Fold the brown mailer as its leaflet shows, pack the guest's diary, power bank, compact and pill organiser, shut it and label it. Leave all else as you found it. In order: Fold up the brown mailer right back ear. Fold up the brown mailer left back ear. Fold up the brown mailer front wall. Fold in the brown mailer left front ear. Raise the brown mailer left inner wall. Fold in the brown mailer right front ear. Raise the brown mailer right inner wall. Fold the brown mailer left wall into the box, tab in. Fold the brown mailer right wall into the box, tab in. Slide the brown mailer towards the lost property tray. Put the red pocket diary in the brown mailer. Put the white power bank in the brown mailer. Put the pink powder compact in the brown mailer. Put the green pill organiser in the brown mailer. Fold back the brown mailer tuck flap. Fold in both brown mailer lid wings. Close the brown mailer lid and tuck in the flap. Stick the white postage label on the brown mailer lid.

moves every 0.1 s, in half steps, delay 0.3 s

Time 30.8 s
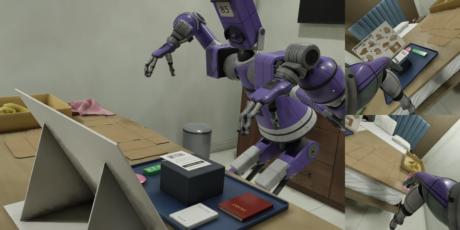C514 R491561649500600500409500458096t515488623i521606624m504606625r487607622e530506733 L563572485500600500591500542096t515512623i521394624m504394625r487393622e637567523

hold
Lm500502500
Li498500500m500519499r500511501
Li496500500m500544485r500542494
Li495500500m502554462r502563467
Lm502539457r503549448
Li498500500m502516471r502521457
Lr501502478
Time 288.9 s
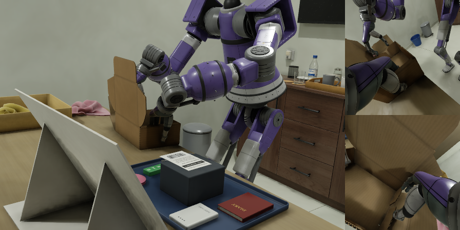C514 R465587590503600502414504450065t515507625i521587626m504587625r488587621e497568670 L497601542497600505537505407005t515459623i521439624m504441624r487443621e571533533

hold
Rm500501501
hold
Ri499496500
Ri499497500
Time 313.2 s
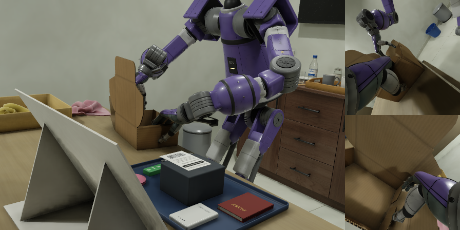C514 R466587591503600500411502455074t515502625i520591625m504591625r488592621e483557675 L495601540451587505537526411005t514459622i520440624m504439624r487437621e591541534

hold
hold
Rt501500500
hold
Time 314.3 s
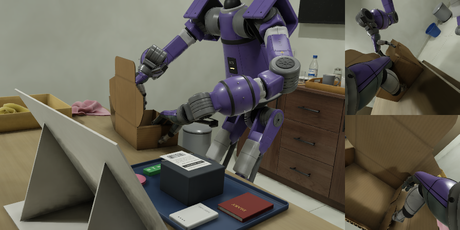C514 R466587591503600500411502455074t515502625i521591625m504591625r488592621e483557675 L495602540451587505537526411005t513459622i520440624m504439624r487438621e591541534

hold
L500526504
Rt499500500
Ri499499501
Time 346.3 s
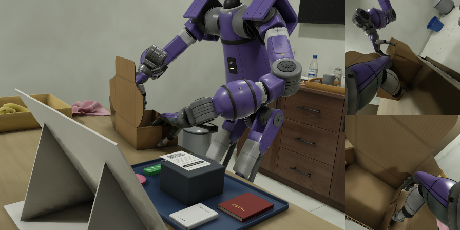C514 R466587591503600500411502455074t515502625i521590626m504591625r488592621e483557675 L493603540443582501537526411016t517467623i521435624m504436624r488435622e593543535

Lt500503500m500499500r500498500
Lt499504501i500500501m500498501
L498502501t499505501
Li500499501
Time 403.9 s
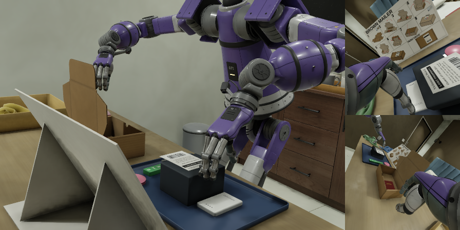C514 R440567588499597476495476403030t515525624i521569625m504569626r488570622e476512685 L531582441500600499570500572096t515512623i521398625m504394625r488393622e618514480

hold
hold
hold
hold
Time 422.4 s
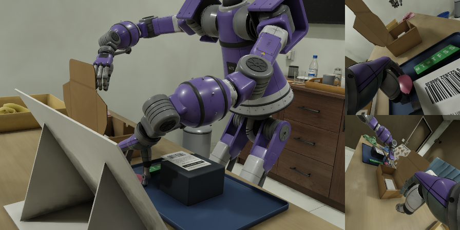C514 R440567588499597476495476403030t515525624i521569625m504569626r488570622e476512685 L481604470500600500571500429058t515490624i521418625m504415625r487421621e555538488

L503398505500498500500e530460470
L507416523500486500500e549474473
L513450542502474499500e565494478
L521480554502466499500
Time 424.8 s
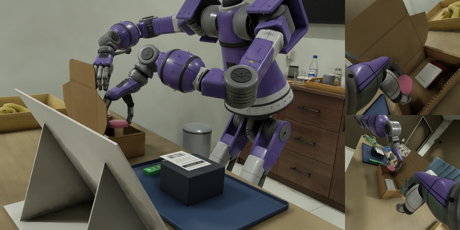C514 R440567588499597476495476403030t515525624i521569625m504569626r488570622e476512685 L461581523500600500593500537058t515490624i521418625m504416625r487421621e550546496

hold
hold
L494536492500502500500
L488570488
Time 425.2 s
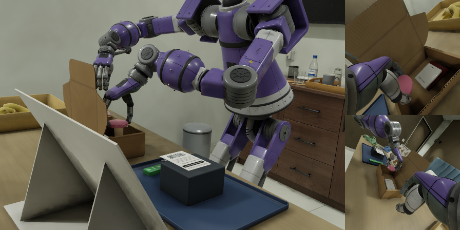C514 R440567588499597476495476403030t515525624i521569625m504569626r488570622e476512685 L461581523500600500593500537058t514490624i521418625m504415625r487421621e550546496

L491592491500502500500
L496590495
L500574500
L501550502t501483498i499510499m500506499r500502500e505512511
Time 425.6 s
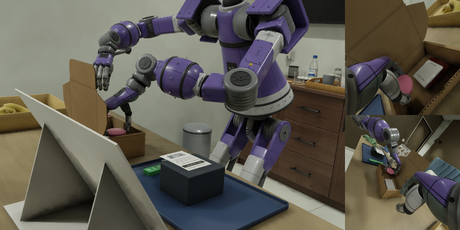C514 R440567588499597476495476403030t515525624i521569625m504569626r488570622e476512685 L459590521500600500593500536058t514490624i521418625m504415625r487421621e551548497

L501528502t500494500i500503500m500502500r500501500
L499510498t500501500i500499500m500499500r500499500
Lt500501500i500498500m500498500r500498500
Lt500501500i500497500m500497500r500497500
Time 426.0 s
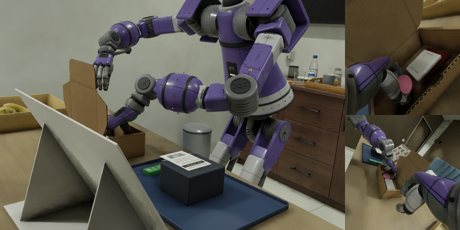C514 R440567588499597476495476403030t515525624i521569625m504569626r488570622e476512685 L459604521500600500593500536059t514490624i521418625m504415625r487421621e553553501

Lt500501500i500497500m500497500r500497500
Lt500505500i500493500m500494500r500493500
Lt501508500i500489500m500490500r500489500
Lt501508500i500489500m500490500
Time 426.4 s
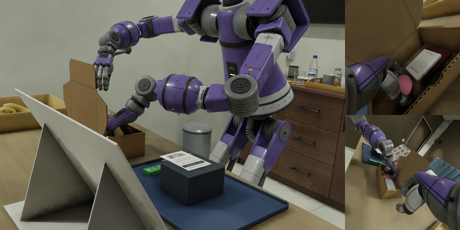C514 R440567588499597476495476403030t515525624i521569625m504569626r488570622e476512685 L459604521499600500593501536063t514493624i521417625m504414625r487419621e553553501

Lt501503500i500494499m500492500
Lt500499500i500501500
Li500503500
hold
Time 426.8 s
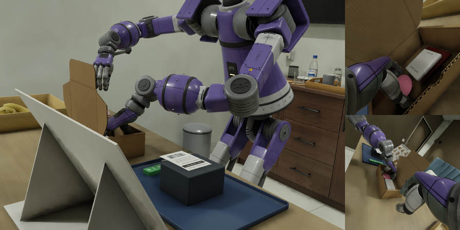C514 R440567588499597476495476403030t515525624i521569625m504569626r488570622e476512685 L459604521499600500593501536081t515501624i521405625m504405625r487408621e553553501

Lt500499500m500499501
Lm500500501
Lm500501501
hold
L500496500m501501500
L503468501m501502500
L504430503m500502500
L506400504500502500500m499503500
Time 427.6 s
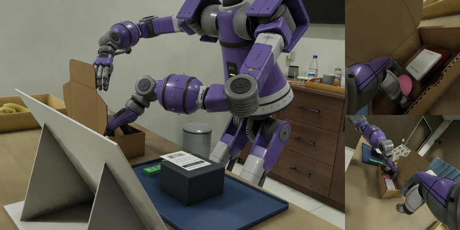C514 R440567588499597476495476403030t515525624i521569625m504569626r488570622e476512685 L459604521499600500593501536079t515499624i521407625m504403626r487408621e553553501

L512396503499506498500t500497500i500503500r500503500e491462471
L524420491499518498500t500492500i500509500m500507500r500509500e514462460
L541458479501530497500t500488500i500513500m500512500r500513500e541470455
L549484473502538499500t500489500i500506500m500512500r500505500e560476454
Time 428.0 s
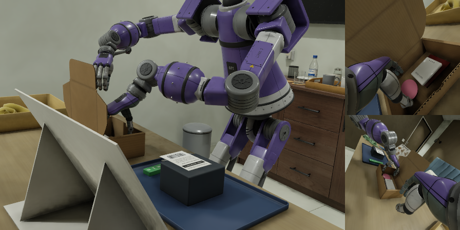C514 R440567588499597476495476403030t515525624i521569625m504569626r488570622e476512685 L460589522499600500594501535077t515499624i521407625m504406626r487408621e552550498

L550494470500540500500t500496500i500505500m500505500r500505500
L550498470500540500500t500497500i500503500m500504500
L551500472502540499500m500501500
L551498472502540499500t500491499i500506499m500504499
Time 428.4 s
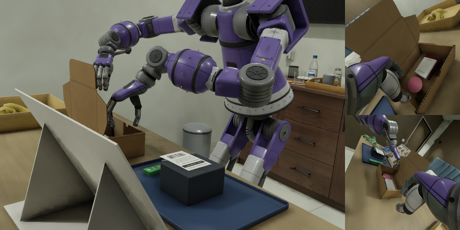C514 R440567587499597476495476403030t515525624i521569625m504569626r488570622e476512685 L469581518500600499599500514053t515487624i521418625m504418626r487418621e559544490

L550500470502540499500t500499500i500501500m500501500
L548500471502538499500m500501500
L550498470500540500500
L549498473500540500500
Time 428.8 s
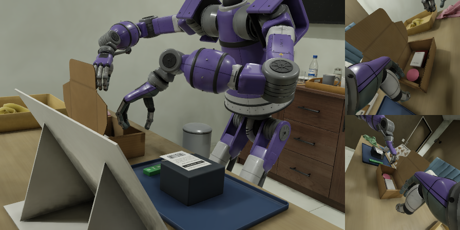C514 R440567588499597476495476403030t515525624i521569625m504569626r488570622e476512685 L479581512500600499599500486044t515481624i521424625m504422625r487421621e572539483

L549498473500540500500
L548500471501538497500
L550500470501540497500
L551500472501540497500
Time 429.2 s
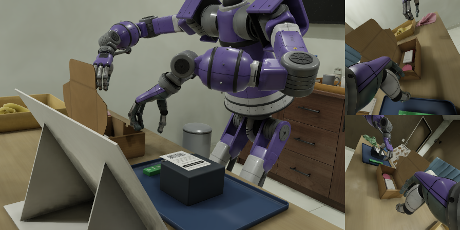C514 R440567588499597476495476403030t515525624i521569625m504569626r488570622e476512685 L489580506499600500591501459047t515484624i521422625m504422625r487421621e582533479

L551500472500540500500
L542500476500534500500
L531500481500526500500
L517500490499514498500
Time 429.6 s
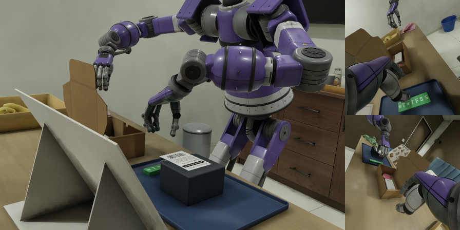C514 R440567588499597476495476403030t515525624i521569625m504569626r488570622e476512685 L500580500500600500576500435047t515484624i521422625m504422625r487421621e589530477

L507500497
hold
hold
hold
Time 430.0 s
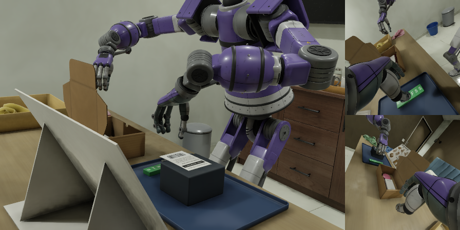C514 R440567588499597476495476403030t515525624i521569625m504569626r488570622e476512685 L505580497500600500565500424047t515484624i521422625m504422625r487421621e592528477

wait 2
L500534500500498500500
L498570501502496499500
L498592501502494499500e496530511
L498592501
L500578500
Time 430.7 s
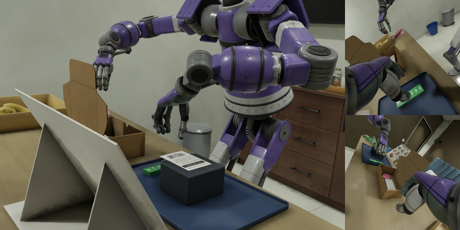C514 R440567588499597476495476403030t515525624i521569625m504569626r488570622e476512685 L505582497500600499565500424047t515484624i521422625m504422625r487421621e592529477

L502558499
L500530500
L500512500
hold
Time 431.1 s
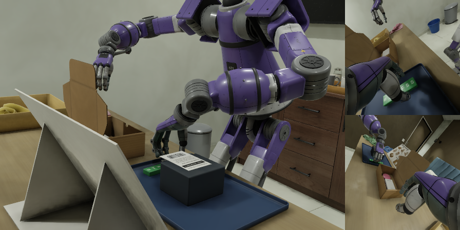C514 R440567588499597476495476403030t515525624i521569625m504569626r488570622e476512685 L505600497501600500567500426047t515484624i521422625m504422625r487421621e590536480

L500502500500498500500t500497500i500503500m500503500r500503500
Lt500492500i500508500m500508500r500508500
Lt500488500i500512500m500512500r500512500
Lt500488500i500512500m500512500r500512500
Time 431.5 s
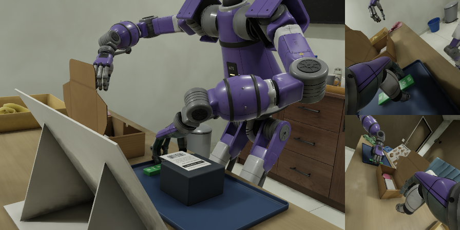C514 R440567588499597476495476403030t515525624i521569625m504569626r488570622e476512685 L505604497500600500567500426047t515484624i521422625m504422625r487421621e590537481

Lt500490500i500505500m500505500r500505500
Lt500499500i500501500m500500499r500505500
Lt501491497i499504498m500501498r500501500
Lt501483494i499509497m500504498r501503499
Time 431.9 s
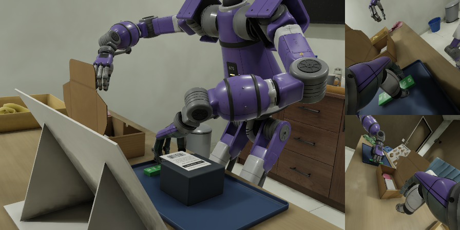C514 R440567588499597476495476403030t515525624i521569625m504569626r488570622e476512685 L505604497500600500568500427027t515476625i521434626m504434626r487434622e590537481

Lt502477493i499512497m500506499r501504499
Lt501479494
Li500512497r500503499
Lr500503499
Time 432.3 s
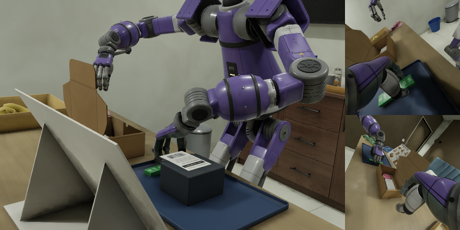C514 R440567588499597476495476403030t515525624i521569625m504569626r488570622e476512685 L505604497500600500568500427025t516474624i521434625m504434624r487435622e590537481

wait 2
L502468499
L502432499
L497402499
L494398505500498500500
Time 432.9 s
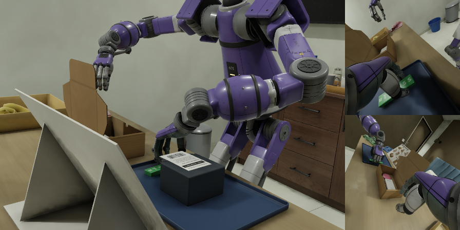C514 R440567588499597476495476403030t515525624i521569625m504569626r488570622e476512685 L505604497500600500568500427025t516474624i521434625m504435625r487435622e590537481

L478424519500486500500
L458454533500472500500e481488493
L447482542502466499500e469502499
L443492544500464500500e464510504
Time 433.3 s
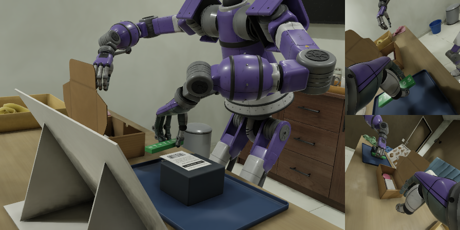C514 R440567588499597476495476403030t515525624i521569625m504569626r488570622e476512685 L504585498500600500569500428025t516474624i521434625m504435625r487435622e592531478

L444498546500462500500
L442502547501462502500
L444500546501462502500t499479494
L444500546500462500500
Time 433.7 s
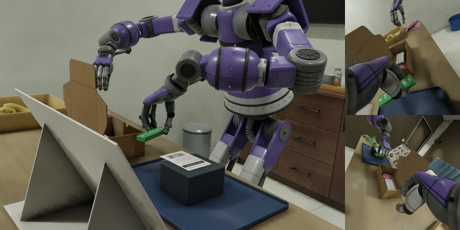C514 R440567588499597476495476403030t515525624i521569625m504569626r488570622e476512685 L493581506500600500585500447025t516474624i521434625m504435625r487435622e586531478

L443500549500460500500
L443500549498460501500
L444500546498462501500
L444500546500462500500
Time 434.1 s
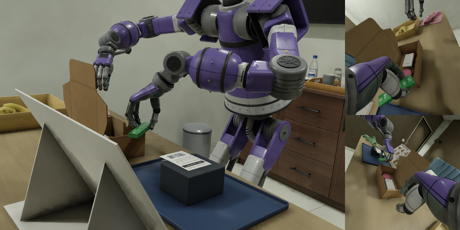C514 R440567588499597476495476403030t515525624i521569625m504569626r488570622e476512685 L482581516501600501596500471025t515474624i521435625m504434625r487435622e576536481

L444500546500462500500
L442500547498462501500
L442500547498462501500
L444500546501462502500e428510554
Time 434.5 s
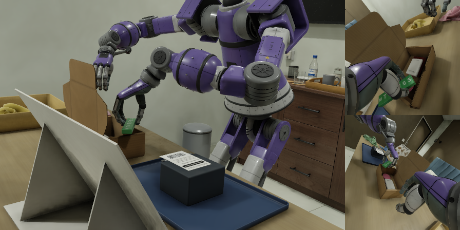C514 R440567588499597476495476403030t515525624i521569625m504569626r488570622e476512685 L470581525500600501600500499025t515474624i521435625m504434625r487435622e562542487

L446500545500464500500
L445500543498464501500
L444498546498464501500
L446500545498464501500
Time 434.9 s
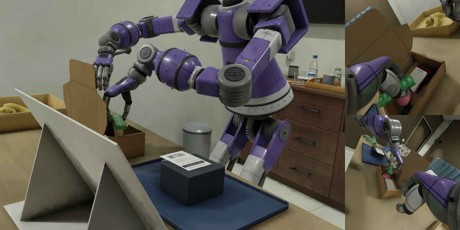C514 R440567588499597476495476403030t515525624i521569625m504569626r488570622e476512685 L458581535500600501597500526025t515474624i521435625m504434625r487435622e547546498

L454500539498470501500
L465500529500476500500
L481500516500486500500
L494500505
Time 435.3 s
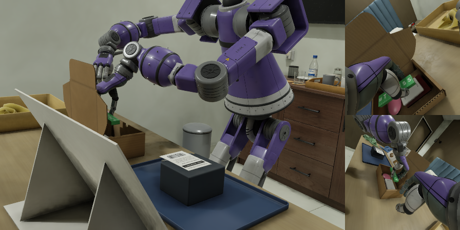C514 R440567588499597476495476403030t515525624i521569625m504569626r488570622e476512685 L447581544500600500587500550025t515474624i521435625m504434625r487435622e532546513

L500500500
hold
hold
hold
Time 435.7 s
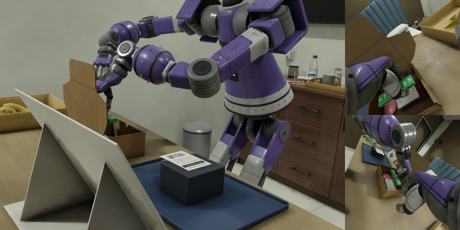C514 R440567588499597476495476403030t515525624i521569625m504569626r488570622e476512685 L443581547500600500582500557025t515474624i521435625m504434625r487435622e527545520

hold
L495526489501502502500
L492554482501504502500
L495572485e513516500
L497568495498502501500
L499556498
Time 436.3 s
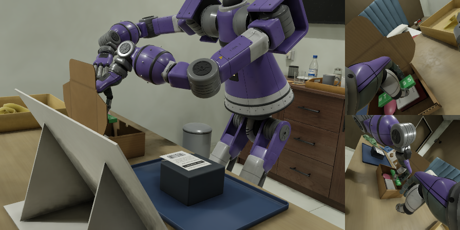C514 R440567588499597476495476403030t515525624i521569625m504569626r488570622e476512685 L443582546500600500583500556025t515474624i521435625m504434625r487435622e527545520

L500542500500500500500t499485496i500509498m501504499
L500520500t500495499i500503499m500501499r500501500
L500506500t500501500i500499500m500499500r500499500
Lt500501500i500498500r500498500
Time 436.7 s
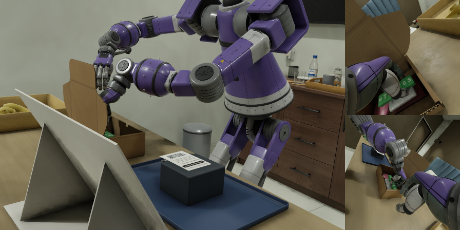C514 R440567588499597476495476403030t515525624i521569625m504569626r488570622e476512685 L442596544500600500584500555025t515474624i521435625m504434625r487435622e530549521

Lt500501500i500498500m500498500r500498500
Lt500502500i500497500m500497500r500497500
Lt500506500i500492500m500493500r500493500
Lt500507500i500491500r500493500
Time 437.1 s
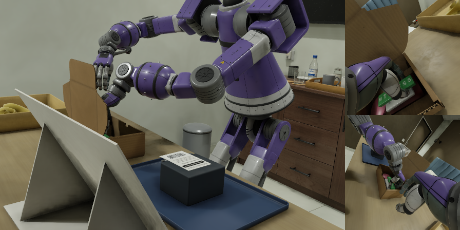C514 R440567588499597476495476403030t515525624i521569625m504569626r488570622e476512685 L442598544499600500584500555028t515476624i521434625m504433625r487434622e530549522

Lt500508500i500491500
Lm500497500
Li500499500
Lt500504501i500502501
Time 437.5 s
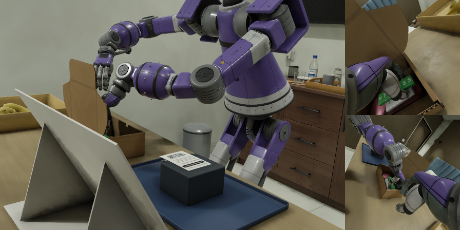C514 R440567588499597476495476403030t515525624i521569625m504569626r488570622e476512685 L442598544499600500584500555037t515479624i521428625m504427625r487427622e530550522

Lt500501500i500500501
Lt501490499i500503499m500502500
Lt501481497i500507498m500504499
Lt501481497i500508499m500505500r500504500
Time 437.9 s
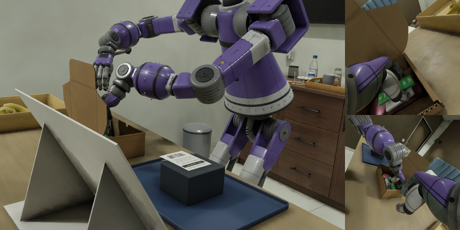C514 R440567588499597476495476403030t515525624i521569625m504569626r488570622e476512685 L442598544499600500584500555045t515484624i521423625m504426625r487425622e530550522

Lt501488498i500506499m500503500
hold
Lt500501500i500501499m500499500r500499500
Lt499509502i500497501m500495501r500494500
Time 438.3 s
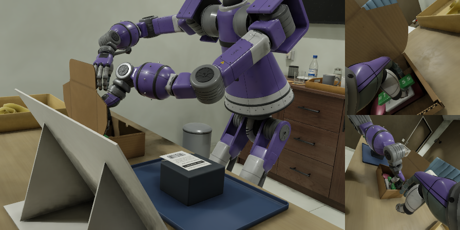C514 R440567588499597476495476403030t515525624i521569625m504569626r488570622e476512685 L442598544500600500584500555027t516470622i521427625m504429624r487426622e530550522

Lt499515502i500494501m500492501r500492500
Lt499515502i500494501m500492501
Lt500514501
Lt500511500
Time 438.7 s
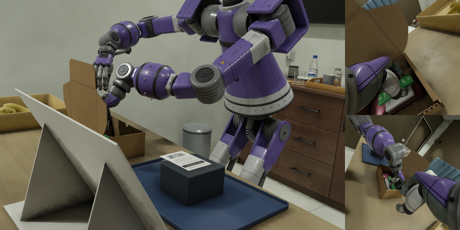C514 R440567588499597476495476403030t515525624i521569625m504569626r488570622e476512685 L442598544499600500584500555029t516472623i521427625m504428624r487427622e530550522

Lt500509500r500499500
Lt500504500m500501500
Lt500501500
L500494500t500497500
